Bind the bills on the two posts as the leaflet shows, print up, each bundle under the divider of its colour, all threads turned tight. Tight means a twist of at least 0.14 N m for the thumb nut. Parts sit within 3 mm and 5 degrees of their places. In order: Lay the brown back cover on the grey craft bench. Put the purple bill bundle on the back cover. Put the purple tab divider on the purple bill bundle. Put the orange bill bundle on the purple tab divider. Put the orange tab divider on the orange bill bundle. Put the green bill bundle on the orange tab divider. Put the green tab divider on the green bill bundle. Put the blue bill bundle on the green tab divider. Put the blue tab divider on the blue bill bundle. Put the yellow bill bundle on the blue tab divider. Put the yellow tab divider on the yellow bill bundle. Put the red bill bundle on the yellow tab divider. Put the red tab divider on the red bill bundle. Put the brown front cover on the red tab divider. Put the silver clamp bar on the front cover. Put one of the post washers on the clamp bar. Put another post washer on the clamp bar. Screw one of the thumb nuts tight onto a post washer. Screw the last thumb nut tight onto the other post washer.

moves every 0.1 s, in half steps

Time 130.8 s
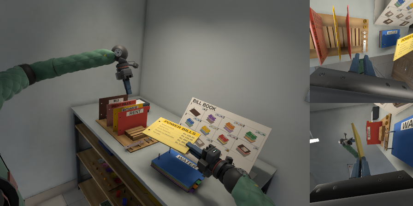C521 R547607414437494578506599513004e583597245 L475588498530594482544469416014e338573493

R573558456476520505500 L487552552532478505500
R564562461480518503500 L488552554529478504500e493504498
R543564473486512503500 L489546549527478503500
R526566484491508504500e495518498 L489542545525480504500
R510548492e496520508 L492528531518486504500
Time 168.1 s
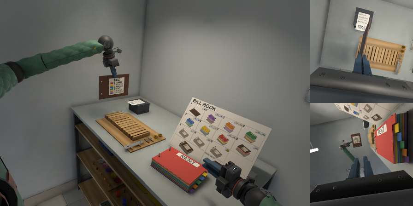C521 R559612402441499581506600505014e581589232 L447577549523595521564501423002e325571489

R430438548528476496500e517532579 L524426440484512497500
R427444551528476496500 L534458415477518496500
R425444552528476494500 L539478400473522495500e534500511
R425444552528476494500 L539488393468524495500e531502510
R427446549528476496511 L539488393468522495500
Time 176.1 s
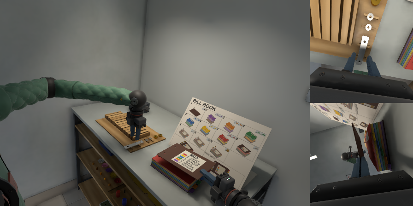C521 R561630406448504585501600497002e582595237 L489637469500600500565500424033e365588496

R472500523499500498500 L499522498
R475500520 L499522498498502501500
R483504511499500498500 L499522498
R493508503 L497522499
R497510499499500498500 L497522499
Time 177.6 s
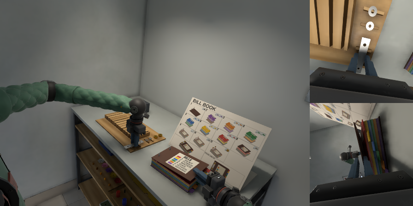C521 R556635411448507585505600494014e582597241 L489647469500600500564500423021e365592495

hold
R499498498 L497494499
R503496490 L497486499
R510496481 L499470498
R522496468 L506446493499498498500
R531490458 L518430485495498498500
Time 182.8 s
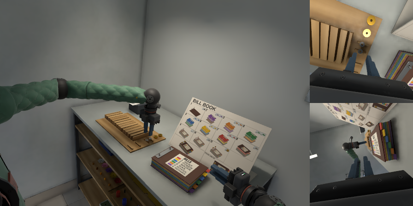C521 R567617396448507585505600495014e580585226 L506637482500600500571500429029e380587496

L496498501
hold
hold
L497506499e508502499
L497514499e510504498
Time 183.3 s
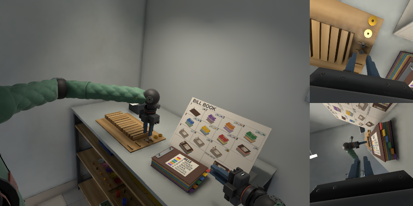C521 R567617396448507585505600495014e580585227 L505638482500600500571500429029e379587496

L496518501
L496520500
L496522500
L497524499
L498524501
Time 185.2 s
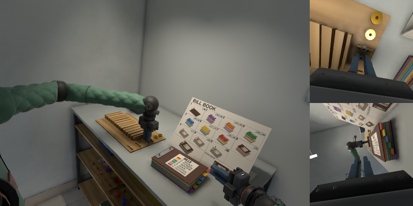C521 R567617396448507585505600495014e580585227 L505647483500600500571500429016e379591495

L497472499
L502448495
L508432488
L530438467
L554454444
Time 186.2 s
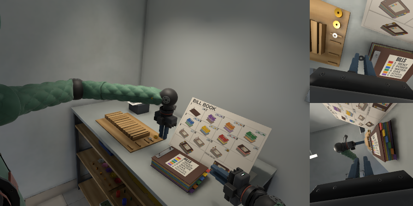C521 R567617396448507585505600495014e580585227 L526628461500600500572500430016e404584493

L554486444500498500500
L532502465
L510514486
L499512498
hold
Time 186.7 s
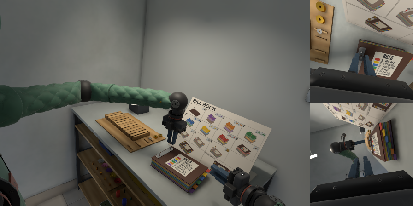C521 R567617396448507585505600495014e580585227 L535629453500600500572500431016e414585490

hold
hold
L498504501
L499512503
L499518503
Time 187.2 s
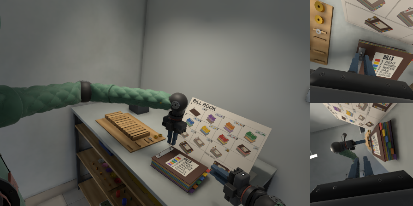C521 R567617396448507585505600495014e580585227 L535631453500600500572500431016e414586490

L499516503
L498512501
L498508501
L497508499
L497506499
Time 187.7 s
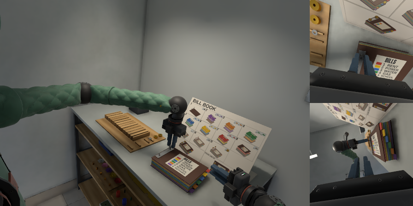C521 R567617396448507585505600495014e580585227 L535635453500600500572500431016e414588489

L497506499
L498506501
L498508501
L498506501
hold
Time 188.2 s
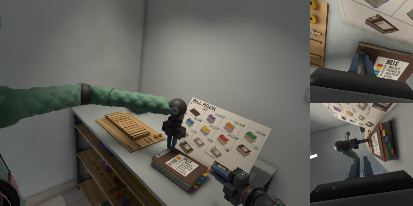C521 R567617396448507585505600495014e580585227 L535637453500600500572500431016e414589489

L497500499
hold
hold
L498496501499500498512
hold
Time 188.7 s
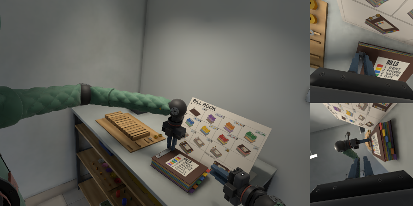C521 R567617396448507585505600495014e580585227 L535638453500600500572500431019e414589489

hold
hold
L496494500
L496482500
L494470502
L489464515500490500500
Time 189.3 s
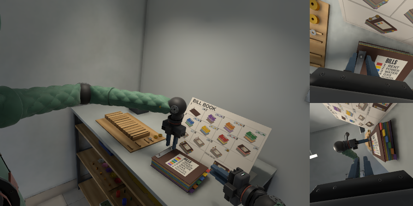C521 R567617396448507585505600495014e580585227 L535635453500600500572500431028e413588489

L477464530500478500500
L465482543500468500500
L460500552497464499497
L456510555497460499500
L456508555497460499500
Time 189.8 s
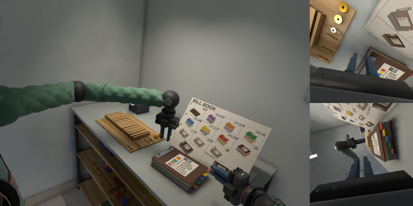C521 R567617396448507585505600495014e580585227 L527632465501600499589499454025e403587493

L458508554499460498500
L458510554500460500500
L456510555498460501500
L458508554497462499500
L461508551499464498500
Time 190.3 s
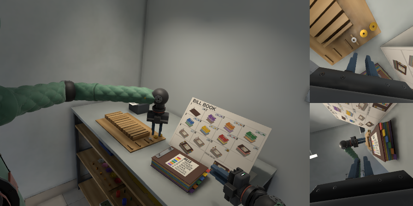C521 R567617396448507585505600495014e580585227 L516635479502600498599498489025e389589495

L464508546499466498500
L473506531497476499500
L481502522500484500500
L491498510500492500500
hold
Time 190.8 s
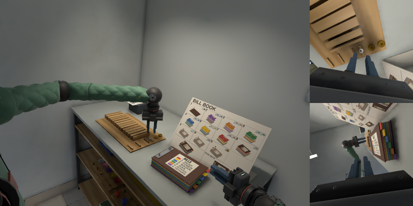C521 R567617396448507585505600495014e580585226 L510637487503600498600497509025e382590495

L498498501
hold
hold
L496506500
L496516500
L496522500
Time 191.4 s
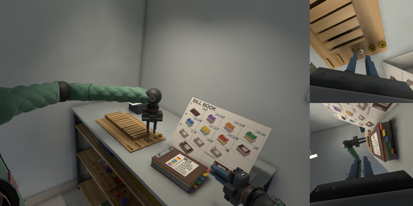C521 R567617396448507585505600495014e580585227 L510639487503600498600497509025e382591495

L496522500
L496522500e510506498
L498522501
L498522501
L497522499
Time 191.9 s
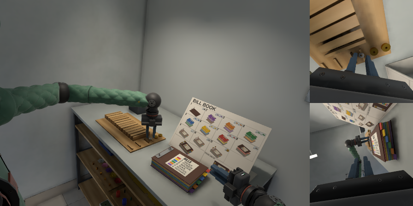C521 R567617396448507585505600495014e580585227 L510645487503600498600497509025e381593495

L497512499
hold
hold
L497500499
L497502499
hold
L497502499500500500475
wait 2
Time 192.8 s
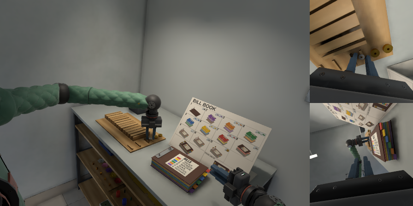C521 R567617396448507585505600495014e580585227 L510647487503600498600497509019e381594495

hold
L498498501
L498486501
L499470496
L501442485502502499500
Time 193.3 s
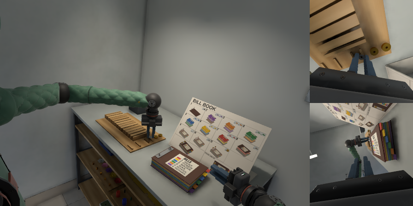C521 R567617396448507585505600495014e580585227 L510644486503600498600497509017e381593495

L503426469
L511440438501500502500
L519462409501498502500
L523474391501498504500
L521476390
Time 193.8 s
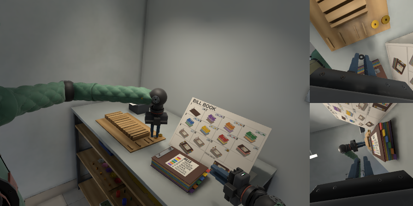C521 R567617396448507585505600495014e580585227 L515631465502600500600499510017e390589495

L520476394501500502500
R496496500 L519474392e568496487
L518478399501498502500
L517484408
L511502443
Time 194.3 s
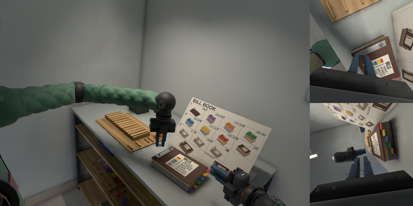C521 R567617396448507585505600495014e580585227 L520627439500600501599500511017e405588492

L504514475
L497514493
L497504499500500500500
hold
L497496499
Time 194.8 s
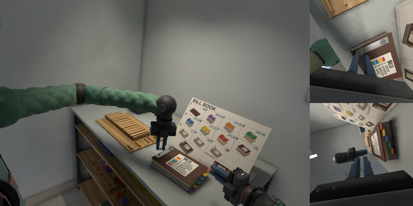C521 R567617396448507585505600495014e580585227 L521629438500600501599500511017e407590491

hold
hold
L496506501
L496514501
L496518501
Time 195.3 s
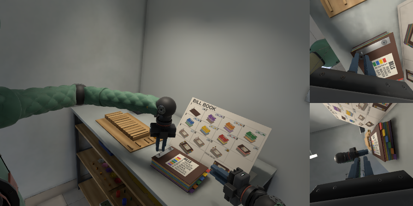C521 R567617396448507585505600495014e580585227 L520632438500600501599500511017e407591491

L497516503
L496514501
L498510501
L498508501
L497506499
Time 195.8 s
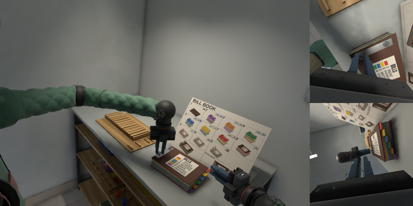C521 R567617396448507585505600495014e580585227 L520635438500600501599500511017e406593491

L496508500
L498508501
L498506501
L497506499
hold
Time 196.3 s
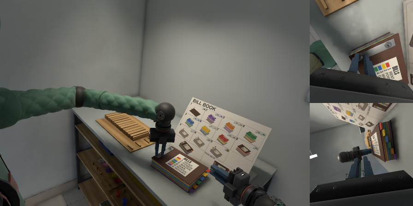C521 R567617396448507585505600495014e580585227 L520638438500600501599500511017e406594490

hold
L498496501
hold
L498498501498500501512
hold
hold
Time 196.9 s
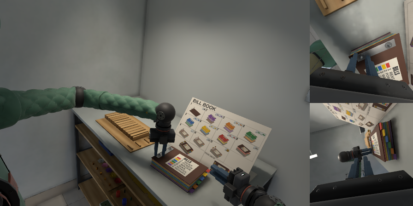C521 R567617396448507585505600495014e580585227 L520638438500600500599500511029e406594490

hold
L497494499
L497482499
L498470505
L495464527500504500500
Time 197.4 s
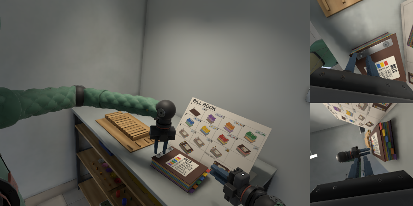C521 R567617396448507585505600495014e580585227 L520634439500600500599500510029e406593491

L494466553500508500500
L493482579500512500500
L493500601500514500507
L494512609499516498500
L493512612501516497500
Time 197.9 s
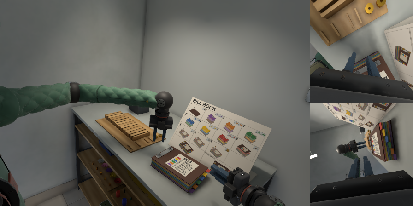C521 R567617396448507585505600495014e580585227 L519633463500600499600500498036e398590493

L493510612502516499500
L495510607502516499500
L495510600502514499500e494492502
L494510592500512500500
L494506569500510500500
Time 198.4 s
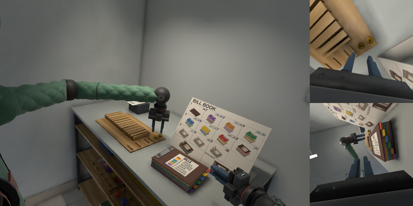C521 R567617396448507585505600495014e580585226 L518636490499600499599500485036e392587495

L496504540502506499500
L496500518
hold
hold
hold
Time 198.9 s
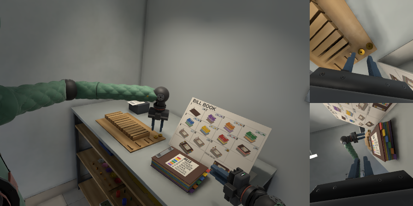C521 R567617396448507585505600495014e580585226 L518637493500600500599500483036e391587495

L498508501
L498520501
L497526499499502498500
L496524500
L496522500
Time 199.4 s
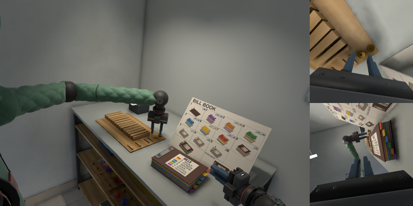C521 R567617396448507585505600495014e580585226 L518643493500600500598500482036e391590494

L497522499
L497524499
L497522499
L498512501
hold
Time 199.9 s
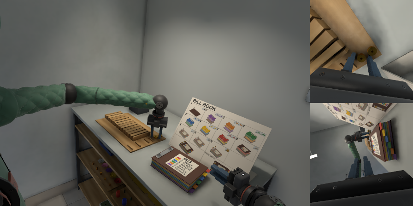C521 R567617396448507585505600495014e580585226 L518648493500600500598500482036e391592494

hold
L497496499500500500465
hold
hold
L498498501
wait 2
L498496501
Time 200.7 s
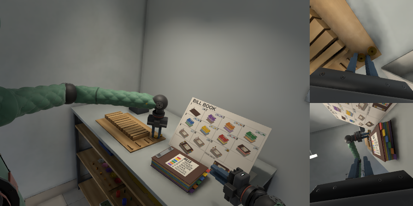C521 R567617396448507585505600495014e580585226 L518648493500600500598500482024e391592494

L498486501
L497470499
L500444494500498500500
L503426484500494500500
L515436454500482500500
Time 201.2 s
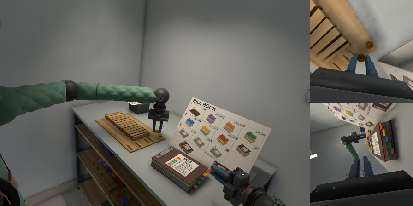C521 R567617396448507585505600495014e580585226 L519636491500600500599500486024e391588495

L527454424500472500500
L537466409500466500500
L536468403498464501500
L535470406498464501500e563500485
L533472406500464500500e566494484
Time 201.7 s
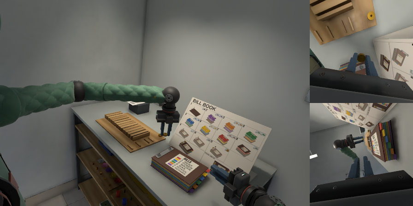C521 R567617396448507585505600495014e580585226 L529628467500600500598500518024e404587492

L532476413500466500500e566498482
L529482423500472500500e557510481
L518498451500482500500e541514485
L506514476500490500500
L498512494
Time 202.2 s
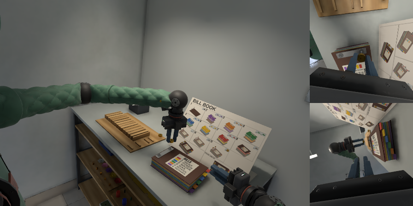C521 R567617396448507585505600495014e580585227 L534628453500600501593500536024e414588489

hold
hold
hold
L499506498
L498516501497500499500
